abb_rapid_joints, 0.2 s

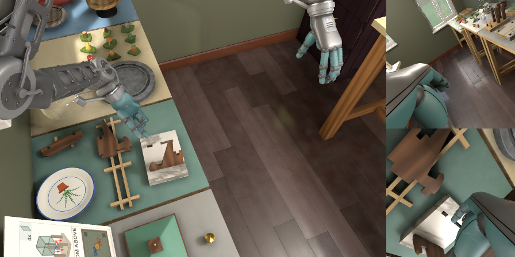R joints 8 63 -108 116 -46 -66 -16, 121 -302 103, 82 -39 -42, -18 53 -83, 52, tips 15 1 124, 15 92 126, 6 44 74, -10 40 66. L joints 19 15 -34 99 32 -65 -6, 516 19 268, 0 -10 -100, -72 69 -7, 96, tips 15 12 123, 21 -106 124, 4 -106 125, -13 -107 122. Torso joints 751. Base. Camera 481 -668 837, -25 51 -82, 90 43 -1
T_ROB_R: MoveAbsJ [8.4,63.4,-107.9,116.1,-45.7,-65.9,-16.3], vmax, fine, tool0;
T_ROB_R: g_MoveTo 51.6;
T_ROB_R: Set_thumb [15.2,1.1,124.4];
T_ROB_R: Set_index [15.3,91.9,125.6];
T_ROB_R: Set_middle [6.2,43.6,74.2];
T_ROB_R: Set_ring [-10.1,39.9,66.4];
T_ROB_L: MoveAbsJ [18.6,15.4,-34.4,98.7,32.0,-64.7,-6.2], vmax, fine, tool0;
T_ROB_L: g_MoveTo 96.0;
T_ROB_L: Set_thumb [15.0,12.0,123.1];
T_ROB_L: Set_index [21.1,-105.6,124.2];
T_ROB_L: Set_middle [4.0,-106.2,125.3];
T_ROB_L: Set_ring [-12.6,-106.9,121.5];
Set_torso [750.5];
Set_base [0.0,0.0,0.0];

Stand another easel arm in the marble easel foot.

T_ROB_R: MoveAbsJ [9.6,63.8,-109.2,117.2,-40.6,-65.7,-27.1], vmax, fine, tool0;
T_ROB_R: g_MoveTo 51.9;
T_ROB_R: Set_thumb [15.2,0.7,124.4];
T_ROB_R: Set_index [15.3,92.1,125.6];
T_ROB_R: Set_middle [6.2,43.7,74.3];
T_ROB_R: Set_ring [-10.1,39.9,65.6];
